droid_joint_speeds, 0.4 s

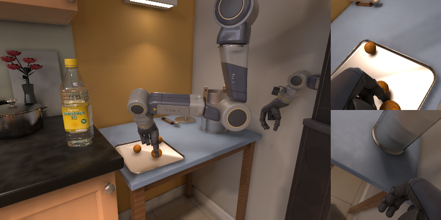R joints -24 -31 -6 125 -10 -68 15, 258 -104 108, -16 -5 -99, 95 26 -17, 25, tips 15 26 124, 23 67 125, 6 67 125, -10 40 66, -21 39 59. L joints 46 1 33 93 29 -100 -79, 207 422 58, -18 -16 -97, -98 14 16, 17, tips 15 -23 124, 15 -67 126, 7 -43 69, -10 -40 61, -21 -40 55. Torso joints 697. Base. Camera -450 499 403, 95 -16 -26, -17 -99 0

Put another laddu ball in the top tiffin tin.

[0.00, 0.00, 0.00, 0.00, 0.00, 0.00, 0.00, 0.74, 0.000, 0.000, 0.000, 0.000, 0.000, 0.000, 0.000, 0.000, 0.000, 0.000, 0.000, 0.000, 0.000, 0.000, 0.000, -0.19, -0.22, -0.20, 0.54, 0.47, -0.26, 0.22, 0.97, 0.000, 0.000, 0.000, 0.000, 0.000, 0.000, 0.000, 0.000, -0.003, 0.000, -0.001, -0.003, 0.000, 0.000, 0.000, 0.000, 0.000, 0.000, 0.000]
